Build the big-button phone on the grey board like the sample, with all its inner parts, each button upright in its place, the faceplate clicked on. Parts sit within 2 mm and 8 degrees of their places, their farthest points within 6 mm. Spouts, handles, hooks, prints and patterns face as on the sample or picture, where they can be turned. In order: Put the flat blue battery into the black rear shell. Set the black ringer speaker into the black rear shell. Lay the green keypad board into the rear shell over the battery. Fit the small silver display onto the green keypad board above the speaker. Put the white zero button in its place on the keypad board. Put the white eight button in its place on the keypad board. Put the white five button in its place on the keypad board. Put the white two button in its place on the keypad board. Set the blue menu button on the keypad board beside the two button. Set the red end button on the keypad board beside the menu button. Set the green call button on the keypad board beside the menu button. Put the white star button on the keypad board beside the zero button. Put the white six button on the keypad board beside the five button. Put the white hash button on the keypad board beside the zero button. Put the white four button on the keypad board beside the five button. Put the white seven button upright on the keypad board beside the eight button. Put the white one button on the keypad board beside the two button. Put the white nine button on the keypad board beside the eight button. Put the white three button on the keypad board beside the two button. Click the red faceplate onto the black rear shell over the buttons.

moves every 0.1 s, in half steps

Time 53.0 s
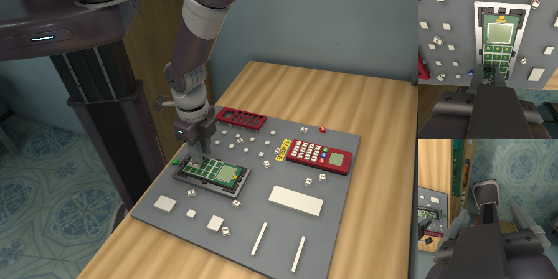C542 R377576344500600501400500499094e365455373 L484632381500600500438500422024e501510363

L608500543498572501500
L616498546500578500500
L619496547500582497500
L619498547500582497500
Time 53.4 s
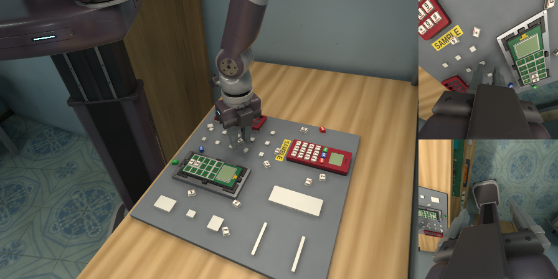C542 R377576345500600500400500499094e365455373 L509632390499600499405499468024e515506385

L621498545500582497500
L618498545502580499500
L611498543502576499500
L602498538500570500500
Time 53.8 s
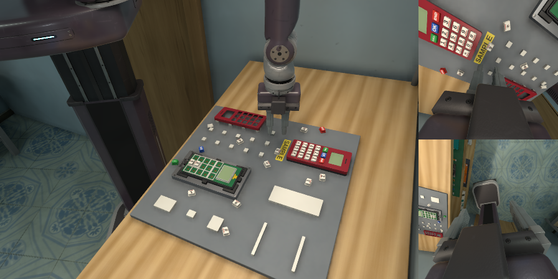C542 R377576345500600500400500499094e365455373 L530632398500600500402500517024e520506400

L592496533499560498500
L580496530499552498500
L555498522500538497500
L530498511500522497500
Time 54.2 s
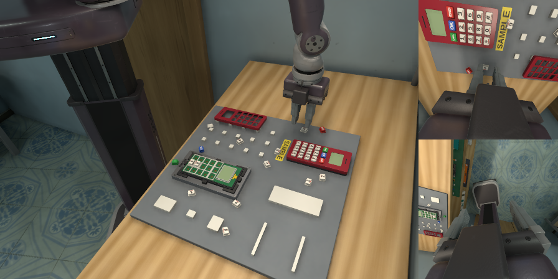C542 R377576345500600500400500499094e365455373 L548632404500600499416500554024e522509406

L512498505502510499500
hold
hold
L497500500
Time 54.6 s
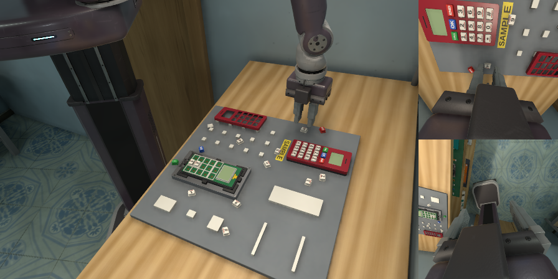C542 R377576345500600500400500499094e365455373 L549632405500600500417500556024e522510407

L498510501
L498522501
L497528500
L499530498
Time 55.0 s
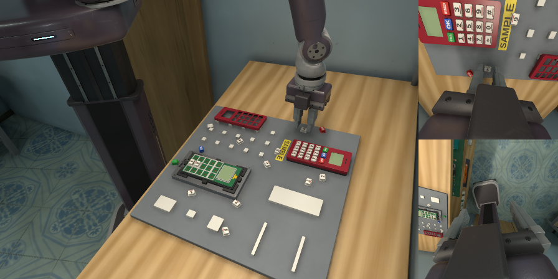C542 R377576345500600500400500499094e365455373 L549637404500600500417500556024e523514407

L497522500
L498510501
hold
hold
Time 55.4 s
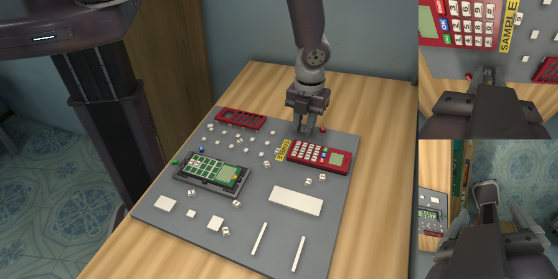C542 R377576345500600500400500499094e365455373 L549640404500600500417500556024e523518407

L498498501499500498487
hold
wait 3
L497498500500500500496
hold
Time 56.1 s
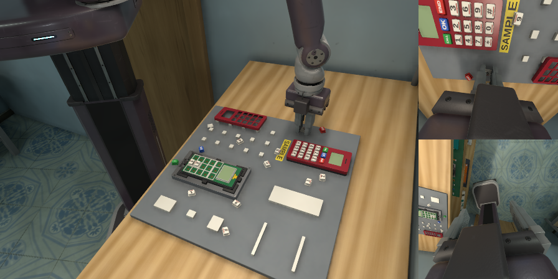C542 R377576345500600500400500499094e365455373 L549640404500600500417500556014e523518407

hold
hold
L498484501
L498470501
L490458498500494500500
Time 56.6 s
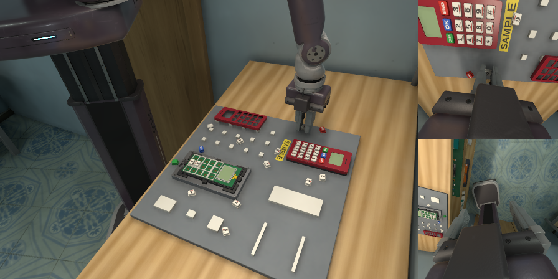C542 R377576345500600500400500499094e365455373 L549637404500600500417501556014e523515407

L474458490500484500500
L447470477500462500500
L421486464500444503500
L409496459500436503500
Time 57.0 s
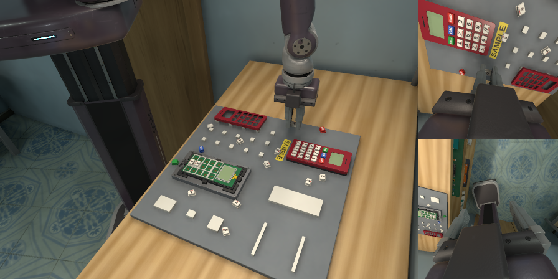C542 R377576345500600500400500499094e365455373 L539631400501600500406501533014e521506402

L413498461501436502500
L410498460500434500500
Re498500501 L401498455500426500500e482496437
L390498448498420501500
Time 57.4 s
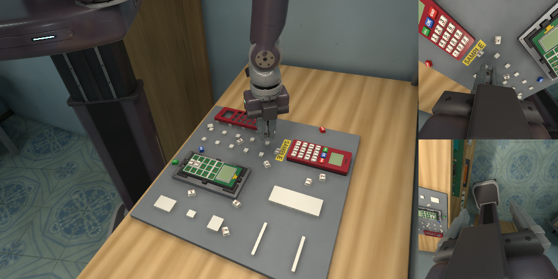C542 R377576345500600500400500499094e365455373 L522631392501600501400501491014e517504391

L386500447498416501500
L387500448498418501500
L390498451498420501500
L402498457498428501500
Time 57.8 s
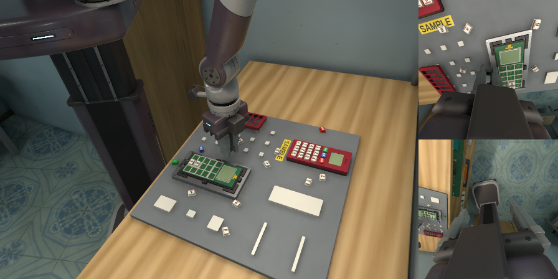C542 R377576344500600500400500499094e365456373 L496631380501600501428501431014e508505371

L422500466497442500500
L444502476498462501500
L469506487498478501500
L486508496498490501500
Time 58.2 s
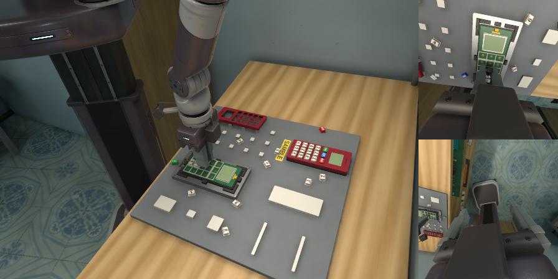C542 R377576344500600500400500499094e365455373 L484632374500600501453501412014e498508360

L496510498
L498508501
L498504501
hold
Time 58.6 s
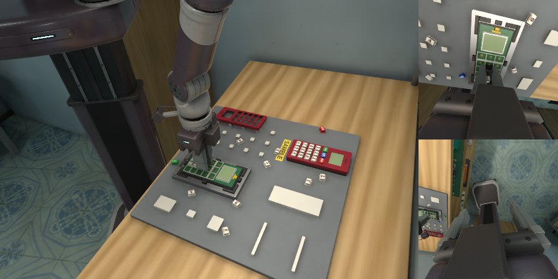C542 R377576344500600500400500499094e365456373 L483634374500600500454500411014e498510359

hold
hold
hold
L498500501
L498502501
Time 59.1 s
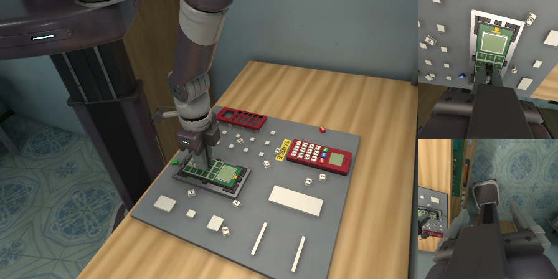C542 R377576345500600500400500499094e365456373 L483634374500600500454500411014e497510359

L498504501
L500504503
hold
hold
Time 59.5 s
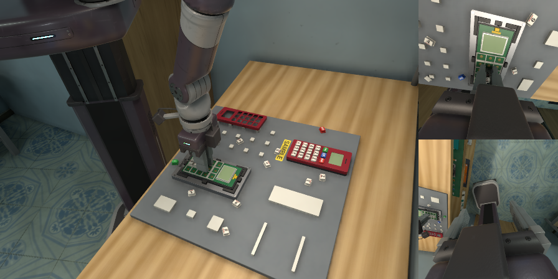C542 R377576344500600501400500499094e365456373 L483635374500600500454500411014e498511359

L498500501
hold
hold
L497498503500500500510
L497498503500500500505
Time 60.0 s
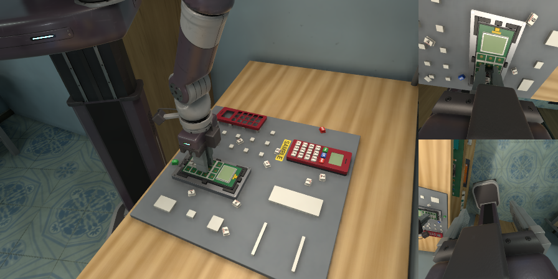C542 R377576344500600501400500499094e365456373 L483635374500600500454500411022e498511359

hold
L498498501
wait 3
L498490501
L498482501499500498503
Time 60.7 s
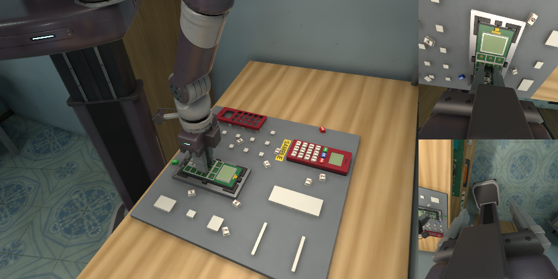C542 R377576344500600501400500499094e365456373 L483635374500600500454500411019e498510359

L506482501
L518490500500498500500
L547496494500494500500
L579498489500492500500
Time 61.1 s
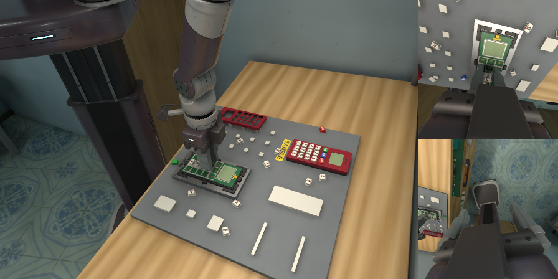C542 R377576345500600501400500499094e365456373 L488632373500600500456500410022e500507362

L602498485500492500500
L614498484500490500500
L615498482500490500500
L618498483500490500500
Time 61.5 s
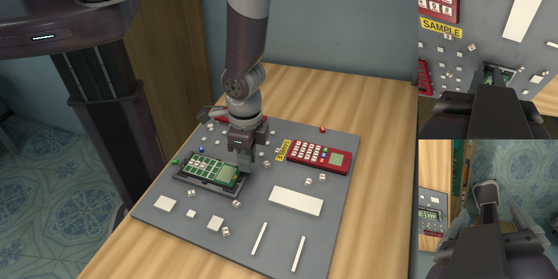C542 R377576345500600500400500499094e365456373 L512632369500600500462500407022e508505372

L615496482500490500500
L615496482499488498500
L614498484500490497500
L608498486500490497500
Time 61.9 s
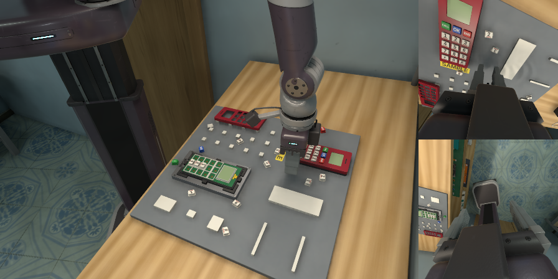C542 R377576344500600500400500499094e365455373 L534632366499600500469500405022e513510377

L586498488499492498500
L565498490499494498500
L537498495
L517496499
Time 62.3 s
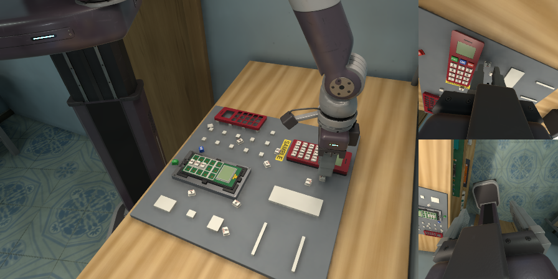C542 R377576345500600500400500499094e365455373 L551632363499600500474500404022e515517380

hold
L498498501
hold
hold
hold
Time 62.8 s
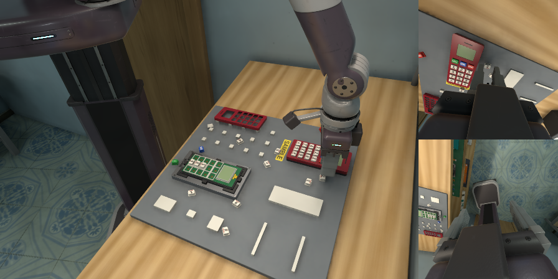C542 R377576345500600500400500499094e365456373 L552632363500600500474500404022e515518380

L497510503500498500500
L497522503
L497530503
L498528501
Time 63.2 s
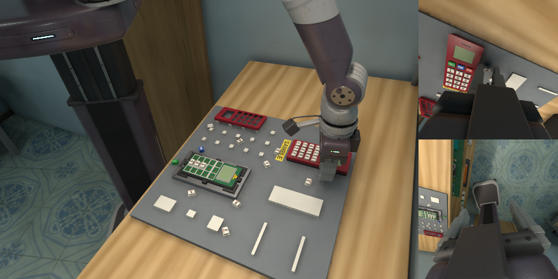C542 R377576345500600500400500499094e365456373 L552637363500600500474500403022e515522380

L498520501
L498510501
L500502503
hold
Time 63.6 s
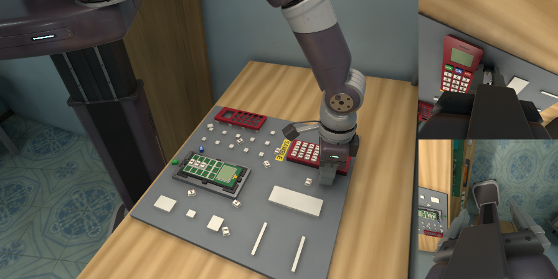C542 R377576344500600500400500499094e365455373 L552640363500600500474500403022e515526380

L498498501
L498498501500500500489
hold
hold
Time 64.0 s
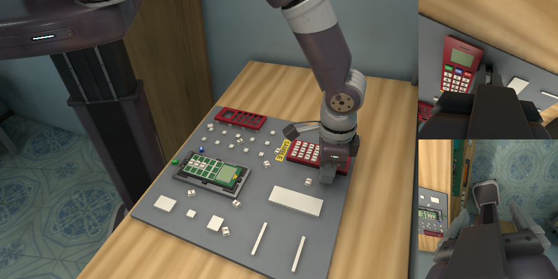C542 R377576344500600501400500499094e365456373 L552640363500600500474500403014e515526380

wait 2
L497496503499500498496
hold
L498498501500500500500
hold
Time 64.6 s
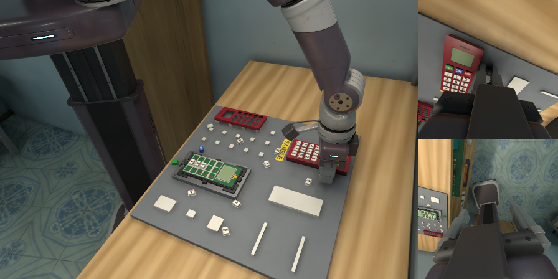C542 R377576345500600500400500499094e365456373 L552640363500600500474500403014e515526380

hold
L497484503
L496470501
L490458503
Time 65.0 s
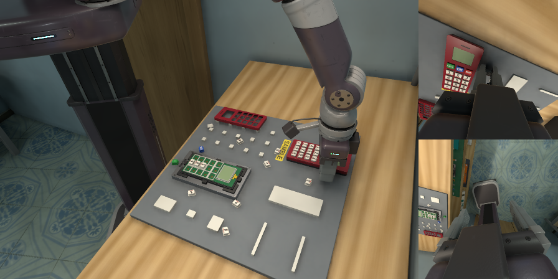C542 R377576344500600501400500499094e365456373 L552638363500600500474500403014e515523380

L478456505500502500500
L450468508500506500500
L419486512501508502500
L398494515501510502500
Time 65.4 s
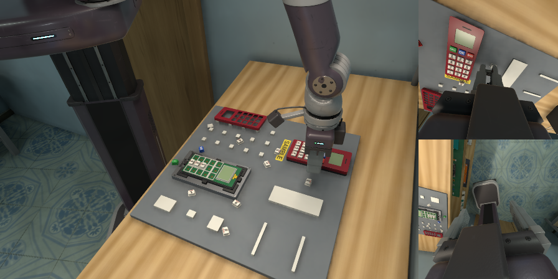C542 R377576345500600501400500499094e365456373 L545631364501600500472500404014e514511378

L383496516500510500500
L378498518500510500500
L379498520501512502500
L380498519500512503500
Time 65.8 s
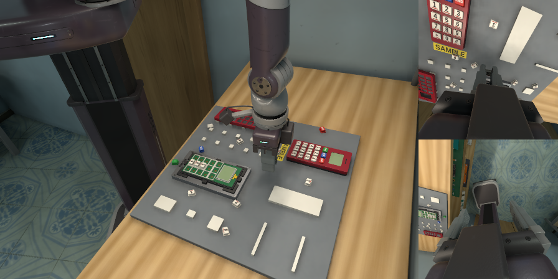C542 R377576344500600501400500499094e365456373 L518631368501600500464500407014e509504373

L382498517500510500500
L386500516500510500500
L398498515501510502500
L422500513500508503500
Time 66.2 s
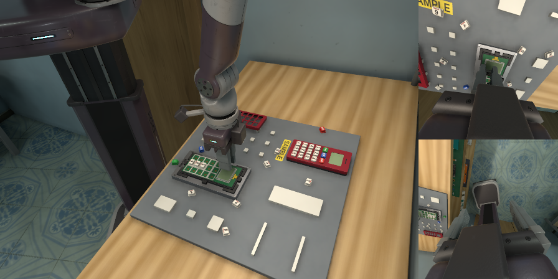C542 R377576344500600501400500499094e365456373 L495631371501600500457501410014e501504365

L445500509498506501500
L467504507
L484508506
L495510504
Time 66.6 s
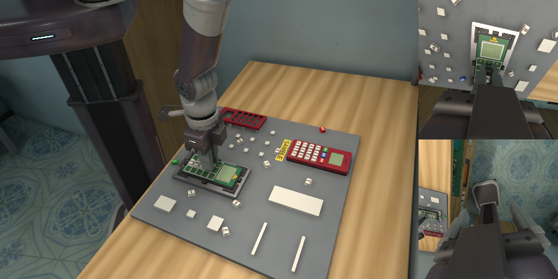C542 R377576345500600500400500499094e365455373 L487632372500600500454500411014e498507362

L498508501
hold
L498500501
hold
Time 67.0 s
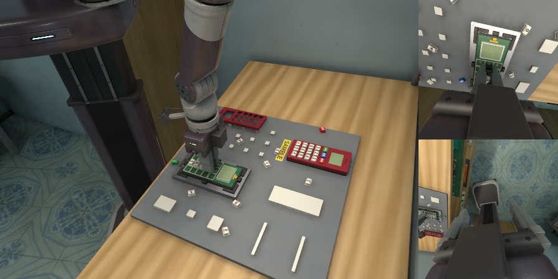C542 R377576344500600501400500499094e365456373 L487633372500600500454500411014e498508361

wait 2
L498500501
hold
L498502501
L498504501
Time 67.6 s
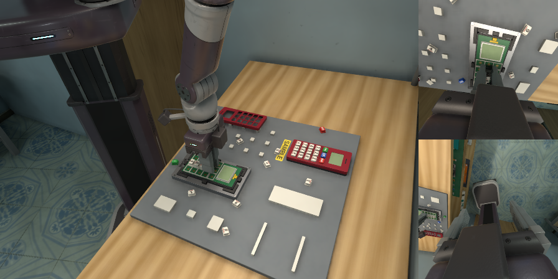C542 R377576344500600501400500499094e365456373 L487634372500600500454500411014e498509361

hold
L497500503
hold
hold
hold
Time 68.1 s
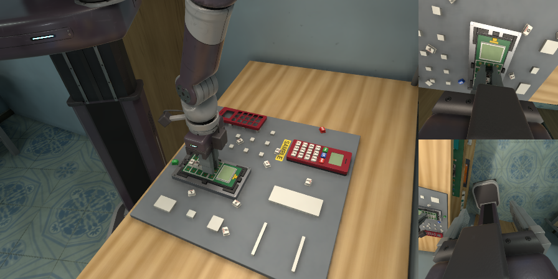C542 R377576344500600501400500499094e365456373 L487635372500600500454500411014e498510361

L498498501500500500510
L498498501500500500505
hold
hold
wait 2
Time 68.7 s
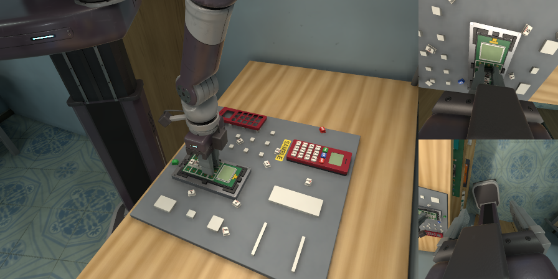C542 R377576344500600501400500499094e365456373 L487635372500600500454500411019e498510361

L498490504
L498482504500502500500
L496484508500508500500
L493492519500518500500
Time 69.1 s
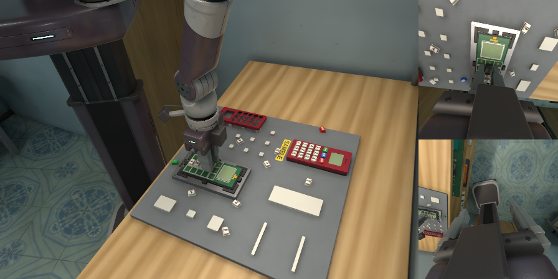C542 R377576345500600500400500499094e365455373 L487632373500600500451500413019e498507362

L485496541500540500500
L478498565500566500500
L474498581499582498500
L472498585499586498500
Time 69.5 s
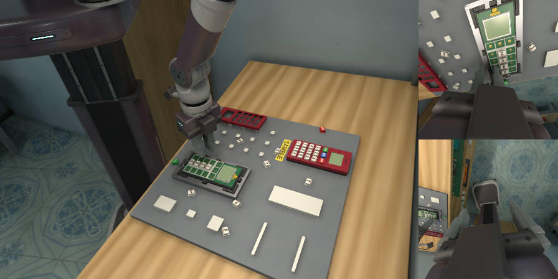C542 R377576344500600501400500499094e365456373 L483632387500600499416500446019e504510370

L473498574500576500500e539530566
L479498556502558499500e532524554
L487500534502536499500
L491500518502516499500
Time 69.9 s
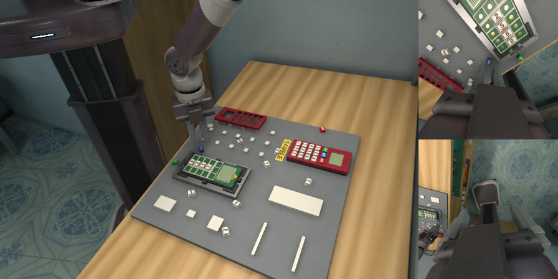C542 R377576345500600500400500499094e365455372 L479632397500600500402500480019e511515382

hold
L498498501500502500500
hold
hold
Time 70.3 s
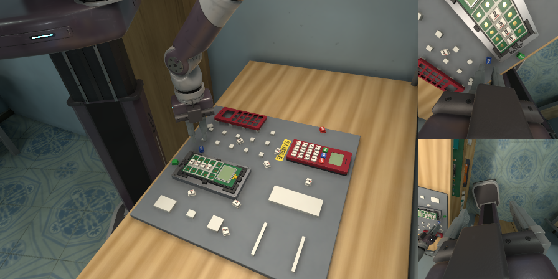C542 R377576345500600501400500499094e365455373 L479632397500600500402500482019e511515383

hold
L498508501
L498520501
L498528501
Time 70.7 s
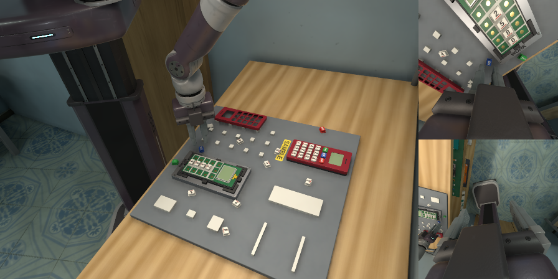C542 R377576345500600500400500499094e365455373 L479635397500600500402500482019e511517383

L498528501
L498520501
L498508501
hold
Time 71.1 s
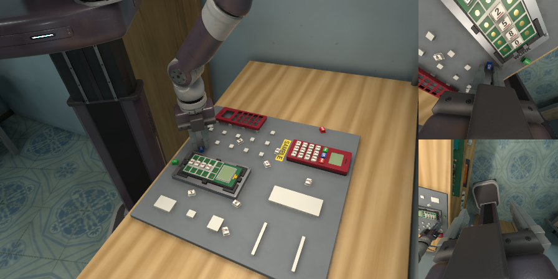C542 R377576345500600500400500499094e365455373 L479639397500600500402500482019e511522383

hold
L498498501500500500489
hold
hold
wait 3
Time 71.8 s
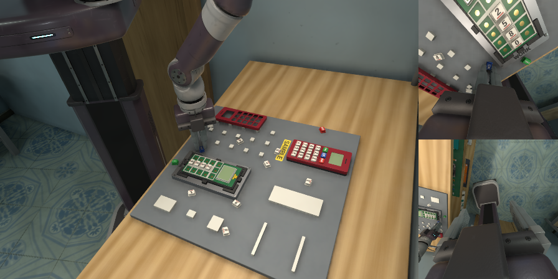C542 R377576345500600500400500499094e365455373 L479639397500600500402500482010e511522383

L498486501
L498472501500498500500
L499460498500492500500
L499458493500480500500
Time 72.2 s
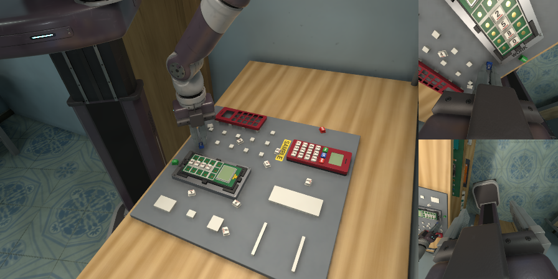C542 R377576345500600500400500499094e365455372 L480634397500600500402500479010e511517382

L504470483500454500500
L508488472500428500500
L512496464500410500500
L512498461500400500500
